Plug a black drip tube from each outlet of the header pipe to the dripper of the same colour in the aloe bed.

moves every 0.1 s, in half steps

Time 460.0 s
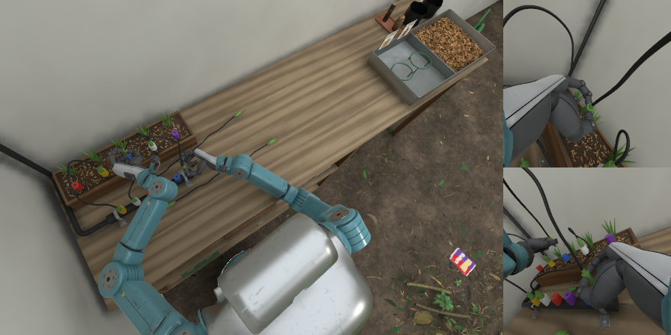C568 R453737342416529455453500588002t518534605i519558607m506545563e568749316 L409717353472532591596502529001t516466606i526444607m507455563e423718251

R464504482t501510496i502488493e482490510 L479528505507494496500i495510493e511520497
R470512485t501508497i502490494e487492513 L489534511e518528501
R476514488t500508497e492492511 L493530513t505489495e518522504
R487508493 L497520509
L499506504
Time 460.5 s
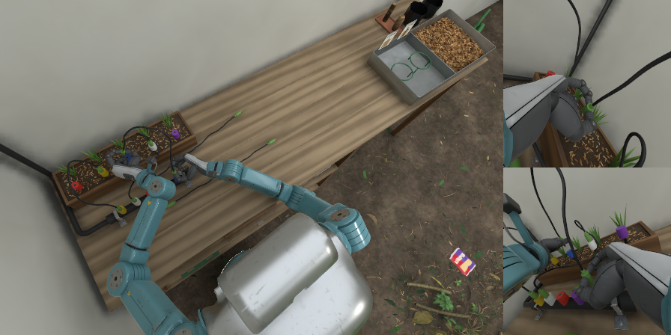C568 R446739339416529455453500588002t519534606i519558607m506545562e565747318 L405724355470529591595500531001t517466607i527444607m507455563e426723251

Li495511492
hold
hold
Lt503488494i502510494
hold
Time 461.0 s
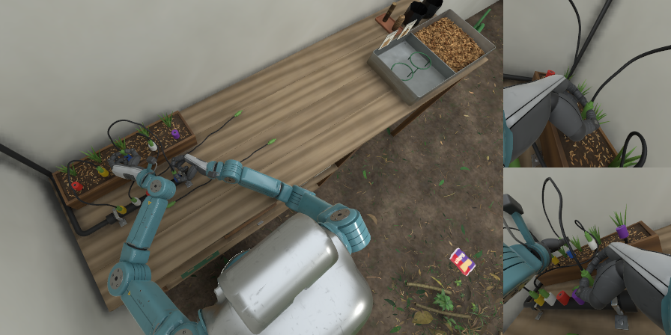C568 R446739339416529455453500588003t519534606i519558607m506545562e565747318 L405724355470529591595500531003t521467607i518443607m507455563e426723251

R501500499
hold
hold
hold
hold
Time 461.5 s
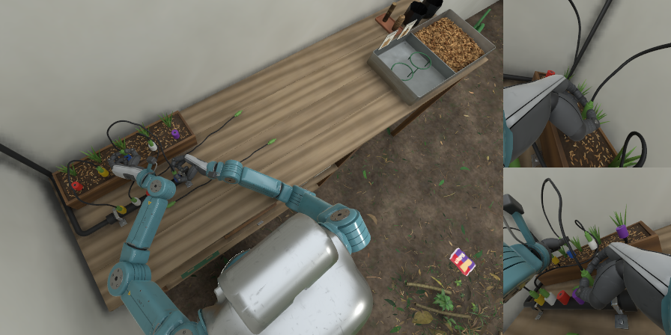C568 R446739338416529455453500588003t519534606i519558607m506545562e565747318 L405724355470529591595500531003t521467607i519443607m507455563e426723251

R500504500506500497500 L501502499494500509500
R499506501508500497500 L500502497489500514500t499488494
R499504501506500497500 L500502497486500517500
L499504499489500517500
R500506500 L500510500493500510500
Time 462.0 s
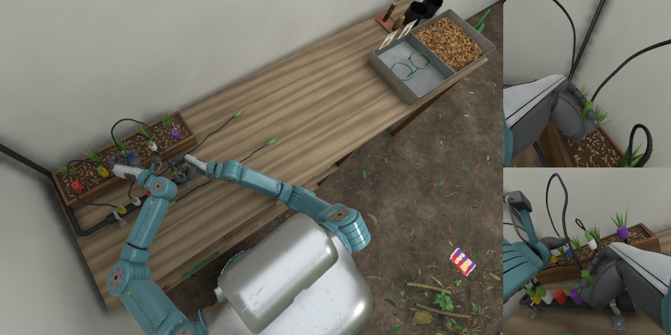C568 R446740339416533456453498588003t519534606i519558607m506545562e565747318 L405725354467533588594513531003t520466606i518443607m507455563e426722251

R500514500 L500516500
R500518500 L500520500499500501500
R500518500501500501500 L500520500
R501518499506500503500 L501518501497500506500
R501522499510500504500t501511495i502489493m500500501 L501522501496500510500t500486493i503512492
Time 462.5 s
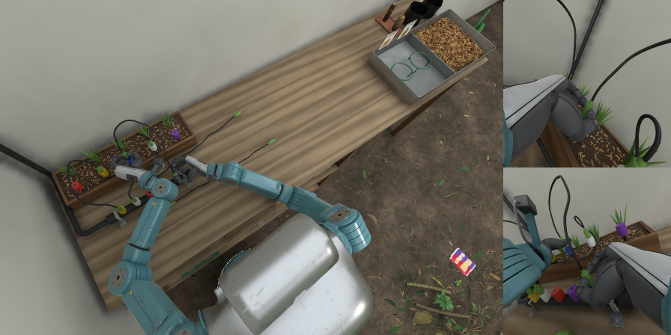C568 R446743339416532457453495588003t519534606i519558607m506545562e565747318 L405728354465533588594517531002t521466606i519443607m507455563e427724251

R499520499t500513493i502487491 L500522503t500483491i503515490
Rt500516491i502485490 Lt500481490i504517489
Rt500518490i501483489 Lt499479488i504519487
Rt500520489i502481487 L499514501t500478486i505521485
Rt501522487i504479485 Lt500477485i505522484
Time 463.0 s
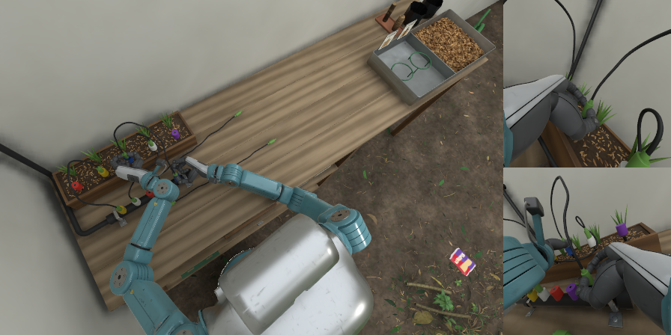C568 R446744338415532458453491588002t520535605i519558606m506545563e566748317 L405729355464533587593520530001t522465606i519442607m507455563e428724251

hold
hold
R500516500504500501500 L500506500t499484491i504517489
R500522500507500504500 L499502501t499495498i501506498e496494501
R499526499507500504500 L500500503t500501500i500501500
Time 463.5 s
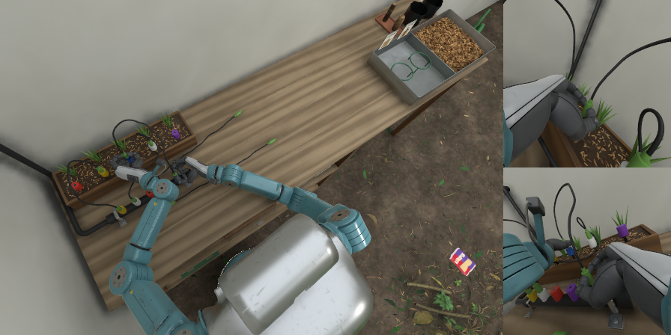C568 R446744339414531459453487587001t521536605i518558607m506545563e566748317 L405729354464534587593520530001t522465606i518442607m507455563e427723251

R500528500506500503500 L500498503501500499500t500501500i500499500
R500530500506500503500 L500492503513500493500t500502500i500498499
R500532500507500501500 L499486501525502485500i500498499
R500534497506500500500t499520487i505479486 L500480500529502481500t499505499i500495499m500501502e511524489
R500536497504500501500 L500482500525502480500t496498501i500499501m500501512e518530490
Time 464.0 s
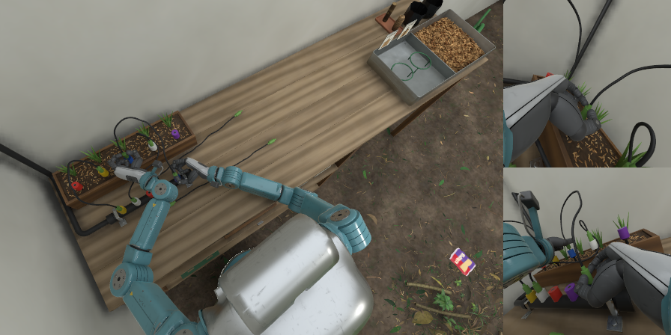C568 R445745339413529461454479586000t523536604i519558606m506545563e567748317 L405726355468524592595508531007t522469606i518438607m507455563e428726250

L499490501517502488500t496495500i500499501e517526494
L497498503510500498500t497496501i500499501e511516497
Lt498497500i499498500
Lt499498500
hold
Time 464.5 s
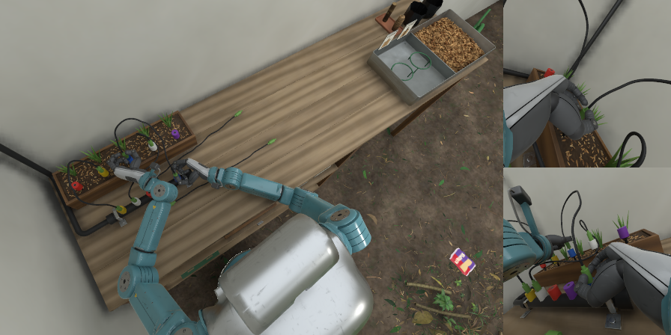C568 R446746339412528461454477586000t524537604i519558606m506545563e567748317 L406724355469517594595501531004t517465607i518436608m507456574e431729249

hold
Lt500498500
hold
hold
Lt500504500
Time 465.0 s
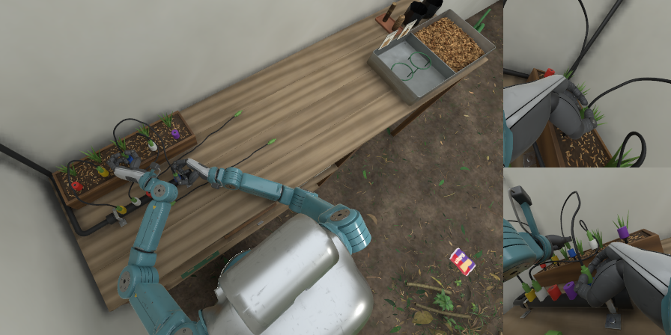C568 R446746339412528461454477586000t524537604i519558606m506545563e567748317 L406724355469517594595501531002t518463607i518435608m507456574e431729249

Lt501494495i502509496m500500498
L496504501t502485489i503518490m500500497
Lt503477484i505522486m500500497
Li502519488m500500497
Lt502480487i498515491m500500497
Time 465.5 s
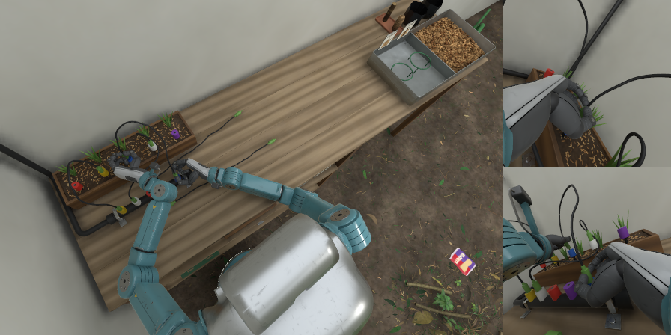C568 R446746339412528461454477586000t524537604i519558606m506545563e567748317 L405724355469517594595501531000t517459603i520443604m507456571e431729249

Li502517490m500500497
Lt504481487i503518489m500500497
R499516499 L497514503500500497500t505479485i504520487m500500497
R499508499497498497500 L496522504m500500497e514514500
R497502500 L496530504e518520498
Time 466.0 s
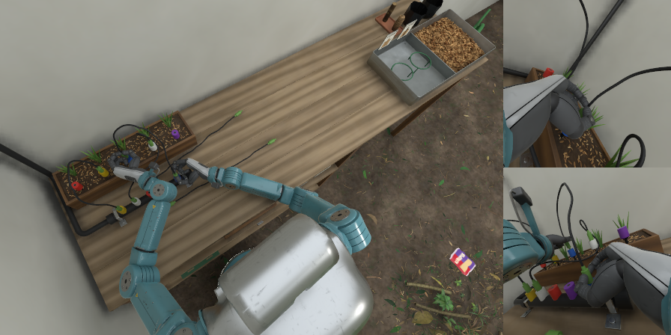C568 R446746339413529460454478586000t523537604i518558607m506545563e568748317 L405724356469516594595500531000t517458604i519443606m507456566e431730250

R497498500 L497536503497500497500t505478484i504521486m500500497e518520495
R497498500 L497538500e517520494
Rt499519488i505480486 L497542500e517520494
Rt498516491i504483489m500500499 L499544499497500497500m500499498e517520494
Rt498512493i503486492m500501498 L497546500e515518493
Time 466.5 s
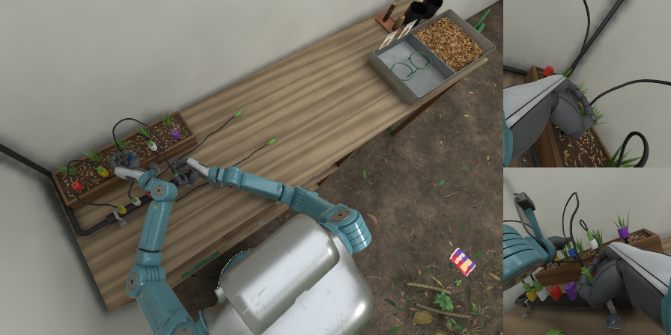C568 R446745338413529460454478586001t522536605i518559607m506545562e568748318 L405725356469515594595500531000t521458604i519443607m507455563e435733250

Rt498511494i503487493 L497546500e514516494
Rt499514492i503485491m500500499
Rt500517490i504483489m500499501
Rt500519488i504481487
Rt501521486i505479485
L497540497
Rt501523485i505477484 L499534496
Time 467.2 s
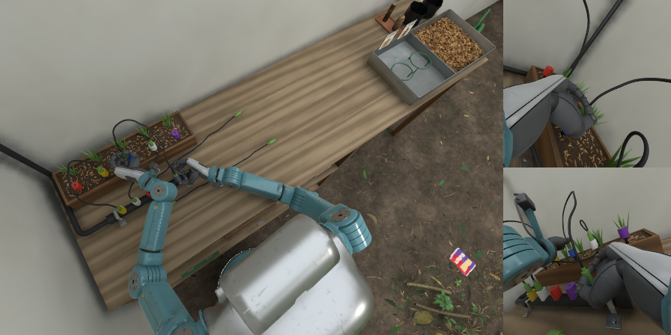C568 R446745338413529460453478586001t521536605i518558607m506545562e568748318 L405725356470515594595500531000t521458604i519443607m507455562e436734250

L499532496
hold
L499534496
L499540496
L500542497
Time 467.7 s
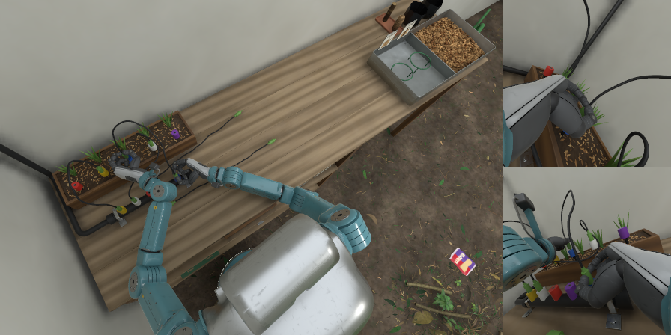C568 R446745338413529460454478586001t521536605i518558607m506545562e568748318 L405725356470515594595500531000t521458605i519443607m507455562e436734249

L500546497
hold
hold
L499540496
L499534496
L500532494
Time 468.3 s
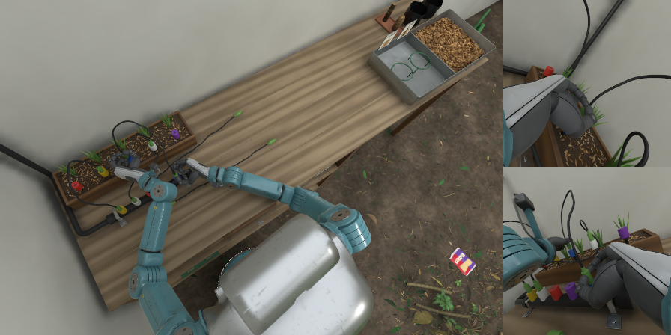C568 R446745338413528460454478586001t521536605i518558607m506545562e568748318 L405725356470515594595500531000t521458605i519443607m507455562e436734249

hold
L500536497
L500540497
L500542497
L500546497
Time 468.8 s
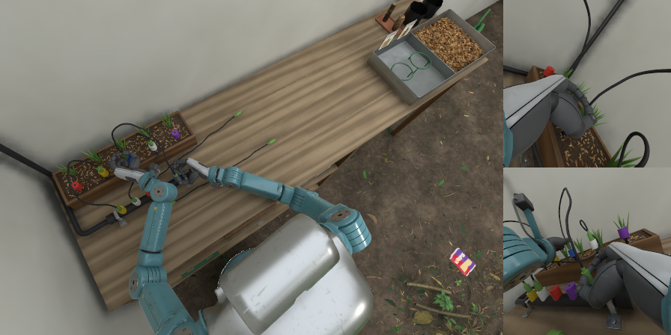C568 R446745338413529460454478586001t521536605i518558607m506545562e568748318 L405725355469515594595500531000t521458605i519443607m507455562e436735249

hold
Rt502524484
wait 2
L500528497
L500512497
L500508497t500486490i503516490m500501503
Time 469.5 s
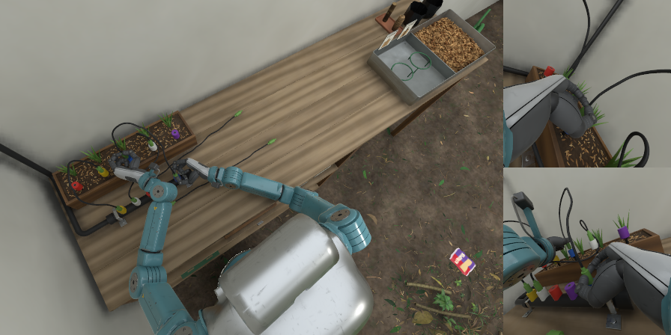C568 R446745338413528460453478586000t522536605i518558607m506545562e568748318 L405725355470517594595499531000t521458605i519443607m507455562e436735249

L500506497t498500498i500503497m500502507
Lt497512502i499493500m500501507e496496499
L500506500t497515503i499491501m500501508
L500504500t497515504i499490502m500500503
Lt498508501m499500505
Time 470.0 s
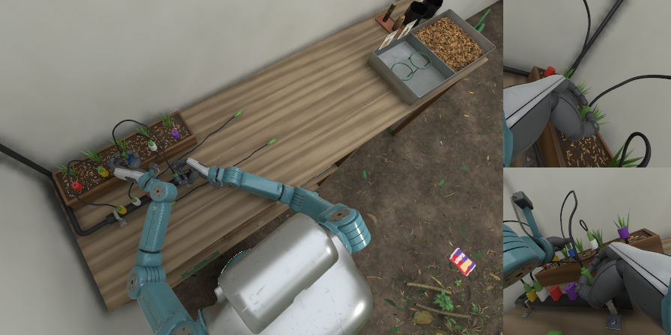C568 R446745338413529460453478586000t522536605i518558607m506545562e568748318 L405725355469517594595499531010t518472607i518435608m507457572e436734249

Lt500501499i500499500
L500502500
L500502500499500501500i500502500
L500500500t500499500
L500500500500500503500t500499500
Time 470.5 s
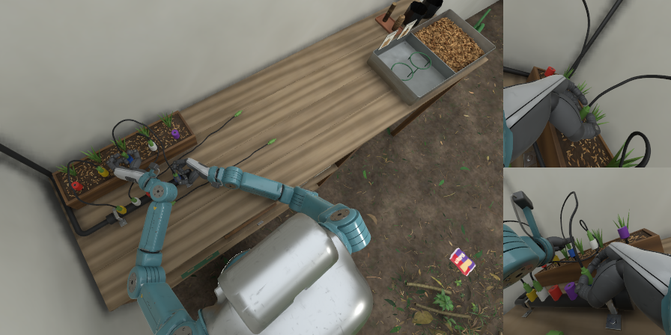C568 R446745338413529460453478586000t522536605i518558607m506545562e568748318 L405725355469518594595500531012t517473606i518434608m506457574e435734249

L500500500
hold
Ri505478485
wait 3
L501500499
hold
hold
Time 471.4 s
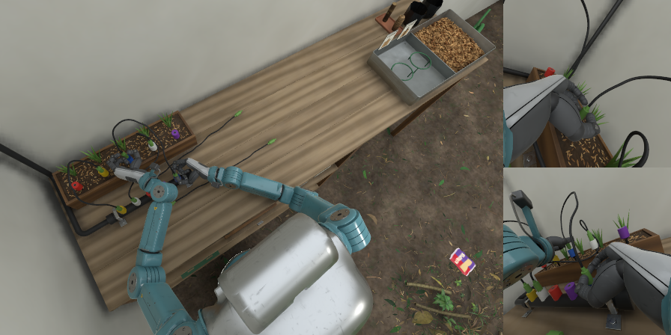C568 R446745338413529460454478586000t522536605i518558607m506545562e568748318 L405725355469517594595501531011t517472607i518434608m506457574e436734249

hold
L496500501497500497500
L492498503494498497500t500498500i500503500
L493498502499498499500t500496500i500505500
L497500500503500500500t500496500i500505500
Lt500497500i501506500
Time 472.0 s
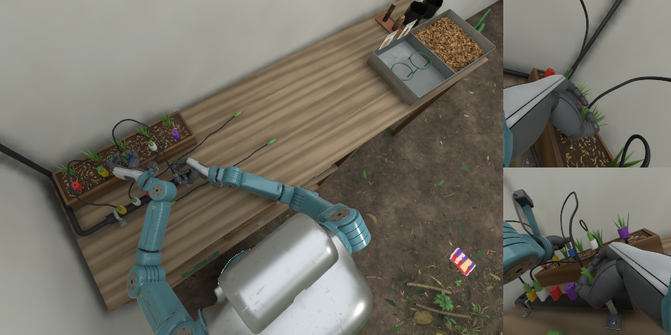C568 R446745338413529460454478586000t522536605i518558607m506545562e568748318 L404725355469518593595500532007t517469607i518438608m506457574e435734249

Lt500498500i501506500
Lt500498500i501506500
Lt500503500i500506500
Li500506499
Lt501497498i501504497m500500499
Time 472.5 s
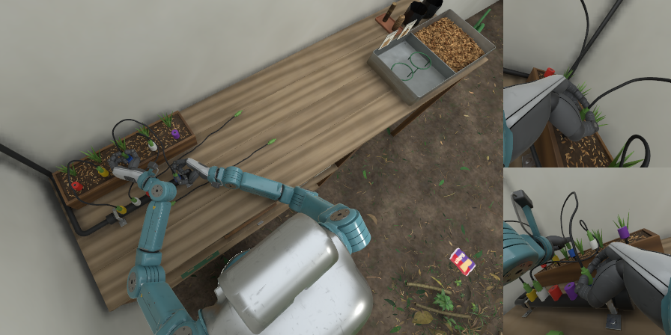C568 R446745338413529460454478586000t522536605i518558607m506545562e568748318 L404724355469518593595500532003t518469607i519445609m506457574e435734249

Lt501488495i502509494m500500497
Lt501486494i502509493
Lt501488494i502510494m501500497
Lt501488495m501500497
L499502501t501485492i502514491m500500497
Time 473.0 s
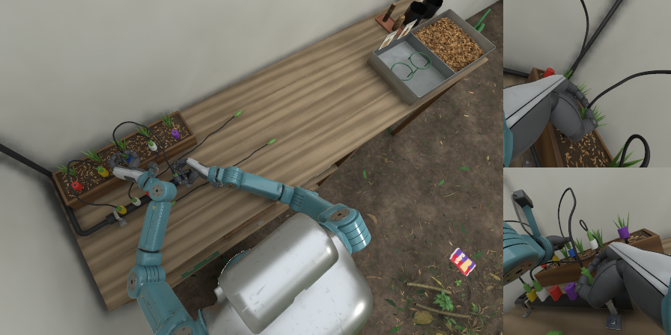C568 R446745338413529460454478586000t522536605i518558607m506545562e568748318 L404724355469518593595500532000t519464605i519448607m507457570e435734249

L500508503m500500497
Rt502524484 L503516503t500489495i502511494m500500497
L501524501t501486493i503513492m500500497
L501530501500500497500t501484491i503515490m500500497
L499534501t501481489i504517488m500500497
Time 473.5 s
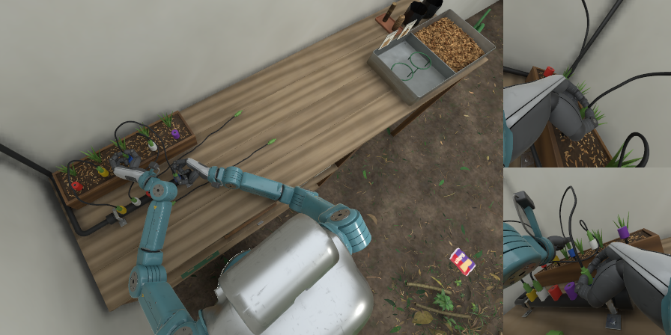C568 R446745338413529460454478586000t523536605i518558607m506545562e568748318 L405725356469516594595499532000t520464605i519448607m507457566e436734250

L500540500t501479487i504519486m500499498
L500538500t502477485i505521484m500499498
L500540500497500497500t502476485i505522484m500499499
Lm500499499
L499540501t501477485
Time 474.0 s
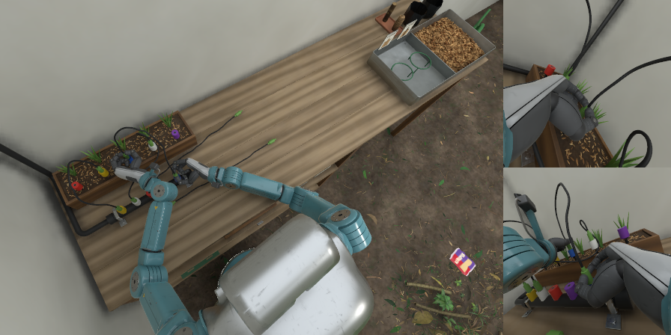C568 R446745338413529460454478586000t523537605i518558607m506545562e568748318 L405726356469516594595499531000t520463605i520448606m507456563e437735250

hold
hold
L500522500
L500508500i505521484e496498499
L499506501t500484491i503514490m500500502
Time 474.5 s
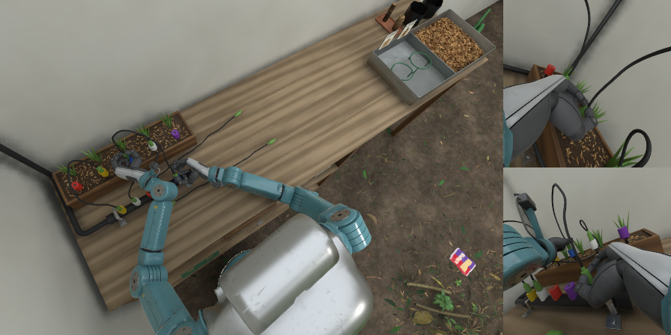C568 R446745339413528460453478586000t523537605i518558607m506545562e568748318 L405726356469518593595499531000t520462604i520449606m507455563e436734250

L497504500t499497500i500498499m500500504
L499502499t498508503i498487502m500503508
Lt498510503i498485501m500501509
L497502500t498511503i498486501
Lt498507500i499494500m500499504
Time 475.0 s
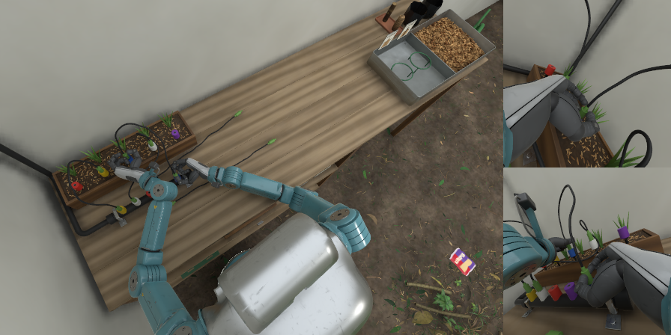C568 R446745339413529460453478586000t523537605i518558607m506545562e568748318 L405726356469518593595498532010t518471607i518435607m507457572e436734250

L500500497t500501499i500499500
L501502496t500499499i500502500
L501502496499500501500
L501500496t500499500
L500500497500500503500
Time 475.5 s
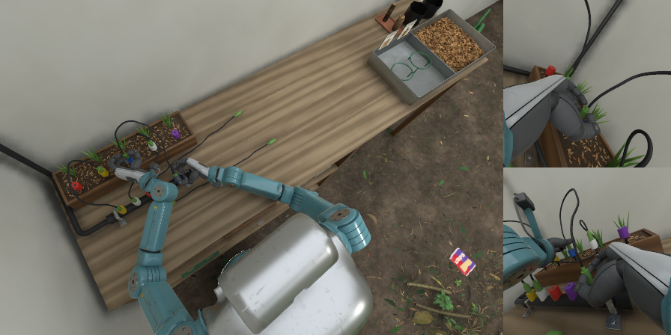C568 R446745339413529460454478586000t523537605i518558607m506545562e568748318 L405726355469518593595499532012t517472606i517434607m507456574e436734249

hold
hold
hold
R499500501t501513493i503487493 L507494484t500502500i500498500
R500500500t500499500i500499500 L512486467
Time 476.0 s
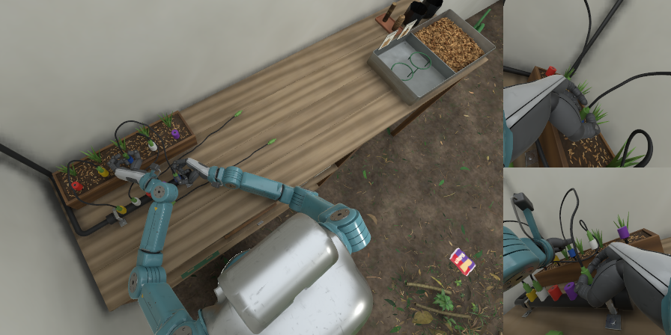C568 R446745339413528460454478586000t523536605i518558608m506545562e568748318 L406726354469517593595500532012t517472607i517434607m507456574e436735248

R501500501i500501500 L516484457
R504500501t500499500i500501500 L518484456e487508471
R520494508t500499500i500501499 L523484456e488508472
R537488516t500498499i500502499 L528484454e495510473
R550484520t498492502i499508499m500499504 L539486451e502514472
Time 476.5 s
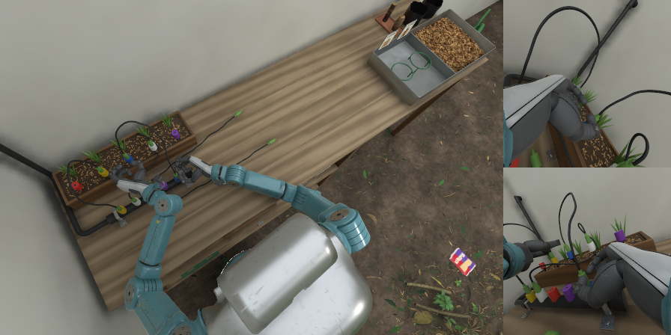C568 R450744340413529460454478586004t523534605i518561608m506545562e572748320 L412721342469518593595500532014t517474607i517432607m507456574e434738240

R555484518500500497500t496493502i499507500m500498507 L550488445e505516472
R557482508507500487500t495495501m500498508 L560496444e511520474
R558482498515500476500m500499507 L566504447497500500500e517522477
R566480498521498467500m500501505 L567514457489504503500e517518483
R575484500523498461500t499500500 L569524466477508506500e514514488
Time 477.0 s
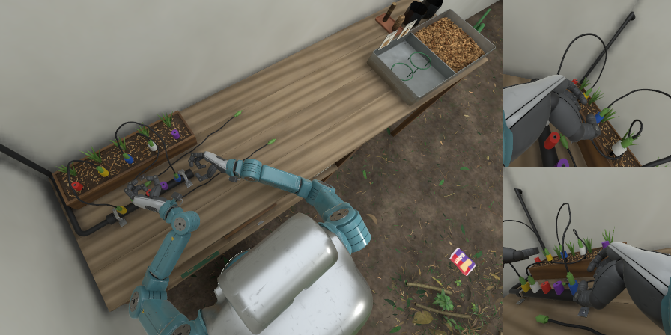C568 R466739342419545464450478584013t518527606i517568608m506543572e585745324 L427721328470521593595502530014t517474607i517432607m507456574e437743234

R569488506523498459500m500501502 L570532473470512508500e514512494
R561492509523498459500 L570536479468514508500e514510500
R560494513525498460500 L570542482466514509500e518510504
R561496517525498460500 L572544486469514509500e534520502
R560498519523500461500 L566542489473512507500e552530495
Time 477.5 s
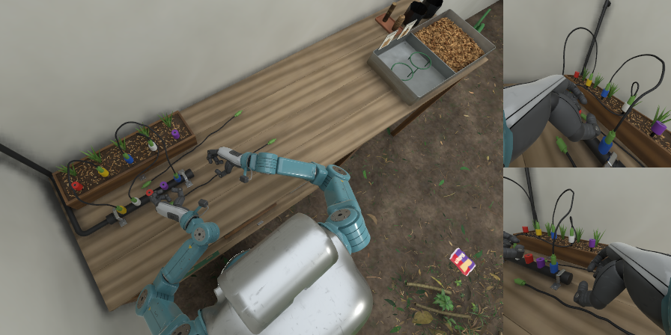C568 R484739346442578477441479578014t518527606i517568608m506544574e595733335 L447732323478544587597516516014t517474607i517432607m507456574e442746233

R555498518521500464500 L555536489476510507500e562534491
R543498513515498473500 L541528492482508505500e555528489
R530500509511498480500 L530520495487506502500e544522489
R514500505 L516510498493502502500e527512493
R504500501
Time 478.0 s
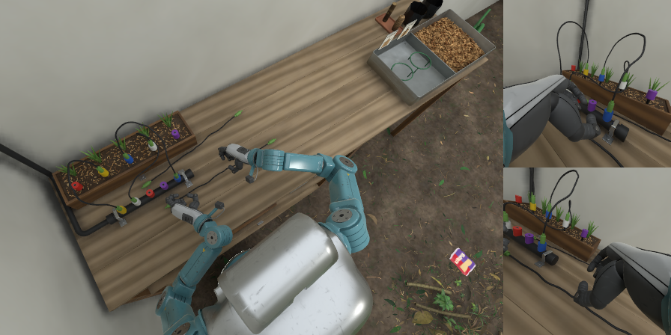C568 R495739350460591488436482575014t518527606i517568608m506544574e598726339 L457739321482556580597521508014t517474607i517432607m507456574e455753231

L500500500500500500500
hold
B500499500
R500500500 B500493500
B499482500
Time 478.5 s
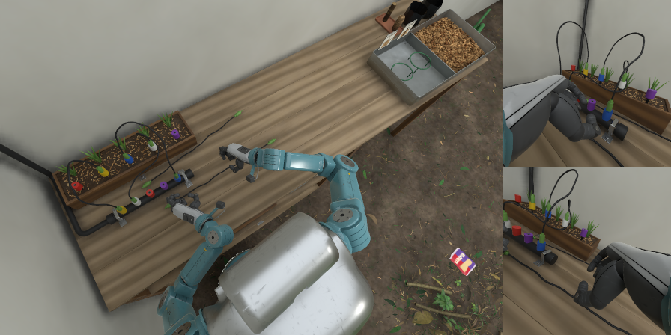C568 R496739351461591488436482575014t518527606i517568608m506544574e599726340 L458739322482556580598521508014t517474607i517432607m507456574e456753232

B499469500
R504500501500500500500 B499457500
B499448501
R501500501 B499442501
B499439500
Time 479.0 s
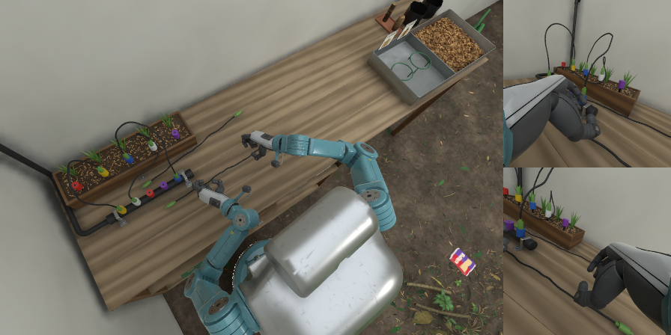C568 R519739365461591488436482575014t518527606i517568608m506544574e619726353 L481739336481556580597521508014t517474607i517432607m507456574e476753244

B499439500
B500442501
B500447501
B499455500
B499466500
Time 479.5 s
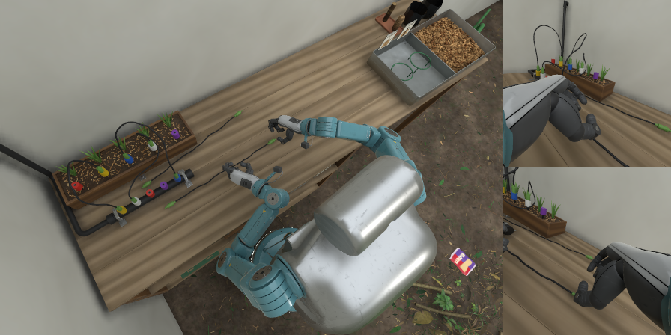C568 R544739382460591488436482575014t518527606i517568608m506544574e645726370 L506739352481557580597521508014t517474607i517432607m507456574e502753261

B500479500
B500491500
hold
hold
hold
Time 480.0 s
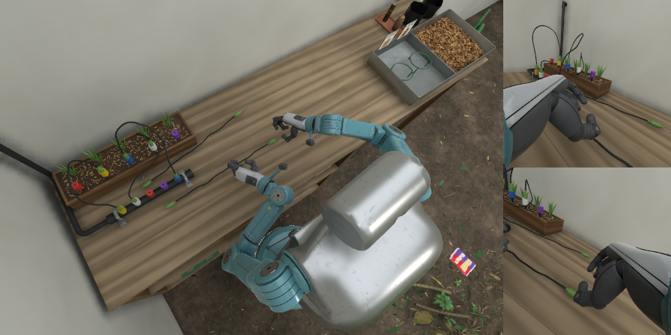C568 R546739383461591488436482575014t518527606i517568608m506544574e650726373 L508739354481556580597521508014t517474607i517432607m507456574e507753264

hold
hold
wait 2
Le475488512
Le447472526
Le437460534
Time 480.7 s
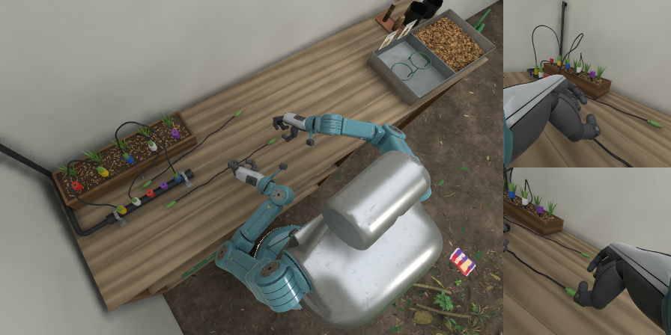C568 R546739383461591488436482575014t518527606i517568608m506544574e650726373 L509739354481556581597521508014t517474607i517432607m507456574e501750267

Le441456535
Le445454536
Le451452536
R496496504503500497500 L496500501494502500500e464462526
R487488513504500493500 L490498504485506504500e479478510
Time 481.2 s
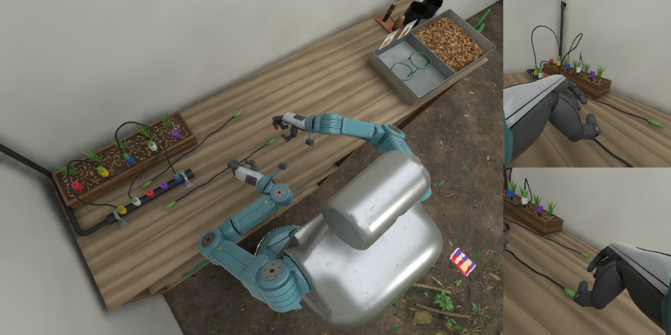C568 R546738384462592489436482575014t518527606i517568608m506544574e649726373 L508739354482558579597522506014t517474607i517432607m507456574e488739275

R476478522507500487500 L482496507475512506500e482482505
R468470530511500483500 L473496510466514509500e475476506
R461468535512500479500 L469496512461516509500e472468512
R457466542514500477500 L472496512458518512500
R453470543515500476500 L475496509458518512500
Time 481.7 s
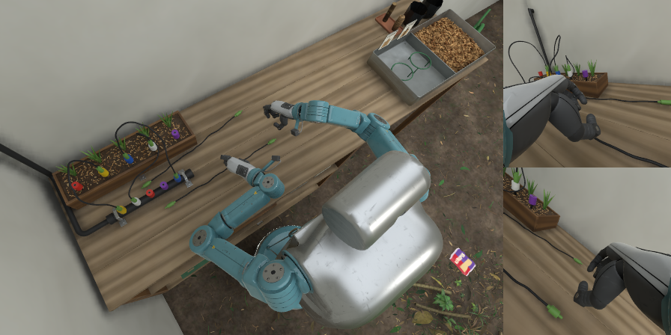C568 R537731393479598499433486573014t518527606i517568608m506544574e632719380 L501739356485580558594529484014t517474607i517432607m507456574e482732277

R448478545517500474500 L477498506459518511500
R447488543517498474500 L480498503459518511500
R448498539517498474500 L487500502459518511500e478454523
R450508538517500474500 L494500497461516509500e462416533
R445518536517500474500 L494502492459516511500e461402535
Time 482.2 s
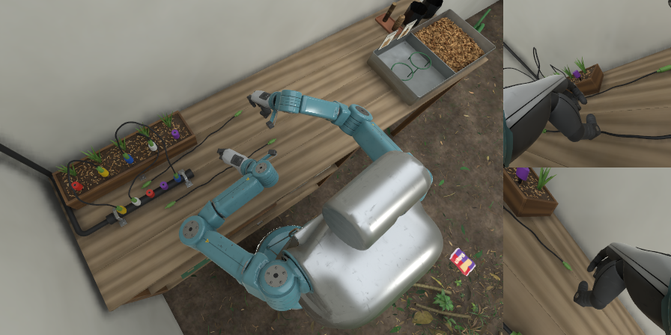C568 R524730405503599514430492571014t518527606i517568608m506544574e611709382 L498740355484595528587527459014t517474607i517432607m507456574e475719283

R444528535518500476500 L497502489458516512500e474412533
R444534535518500476500 L503504486456518511500e488426530
R447538532517500474500 L508504483458518509500e495434528
R451538528515498476500 L511506480458518509500e502440530
R458534523515498479500 L511508480458518509500e509444531
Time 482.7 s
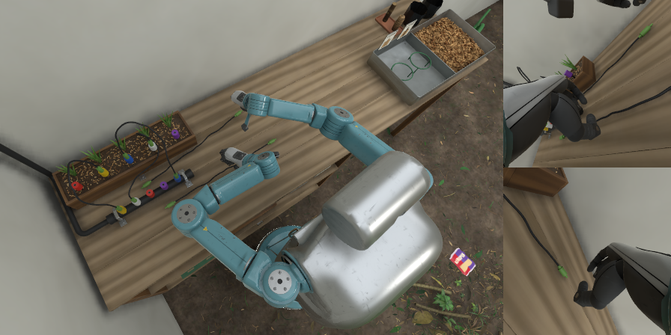C568 R511738413526593528428499570014t518527606i517568608m506544574e590702375 L499741349476597493577514437014t517474607i517432607m507456574e472699291

R468530519512500484500 L511508483458518512500e515444531
R475528515507500490500e456482468 L512508484462516510500e517448531
R479530513504498496500e467484476 L511512483468512508500e517458525
R483532512e476490482 L510518484476508505500e513470518
R490528507e487498490 L507528490e510482513
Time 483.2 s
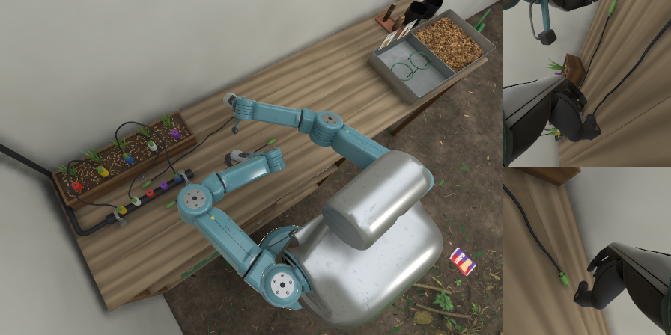C568 R506746417532589533428500569014t518527606i517568608m506544574e579698367 L501745344467589469568500427014t517474607i517432607m507456574e476687298

R497520503e496502496 L503530494497502500500e504490507
R499512499e500504500 L500518497e501496501
hold
hold
hold
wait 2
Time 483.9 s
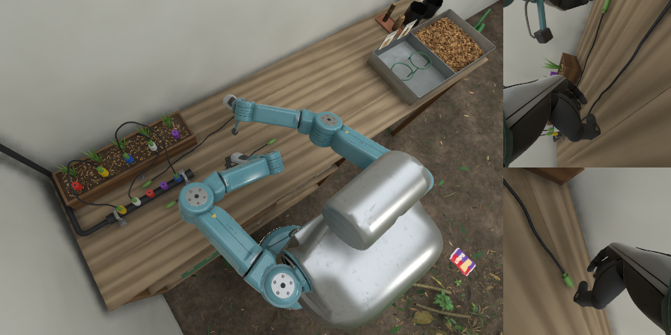C568 R505748417531589533428500569014t518527606i517568608m506544574e578698366 L501748343467589469568500427014t517474607i517432607m507456574e476686299

L480500509500510500500e489482489
L459500516500522500500e476474474
L442500522500532500500e463476458
R500500500 L437500525500536500500e460482450
L445500522500532500500e467486454
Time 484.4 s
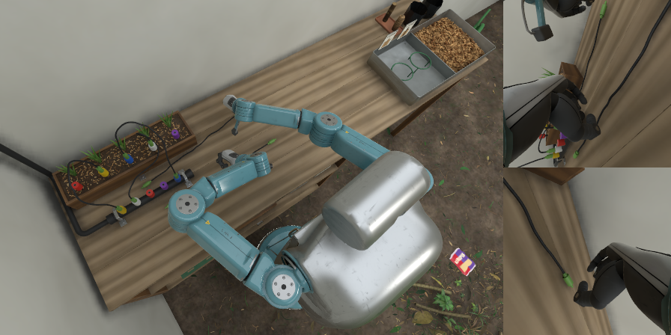C568 R505748417531589533428500569014t518527606i517568608m506544574e578699366 L490748348461589476551499414014t517474607i517432607m507456574e470681291

L461498518503522500500
L479500507503512500500
hold
hold
hold
hold
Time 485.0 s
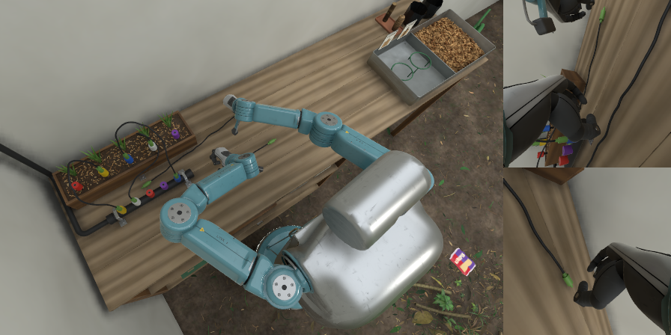C568 R505748417531589533428500569014t518527606i517568608m506544574e578698366 L485748350459589481542500409014t517474607i517432607m507456574e466680286

hold
L501500501e497518497
Le494550492
L500502500e493578482
Le498590479
